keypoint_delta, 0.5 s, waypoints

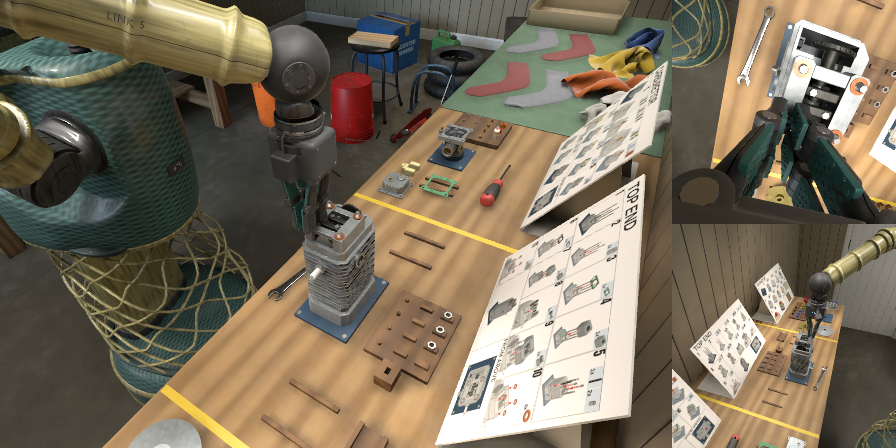R -59 418 496, 0 100 0, 84 0 -54, 7. Base. Camera 655, -3 66 75, 100 4 0

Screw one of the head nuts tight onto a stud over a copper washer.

R500499500482500496516500504 B500500500
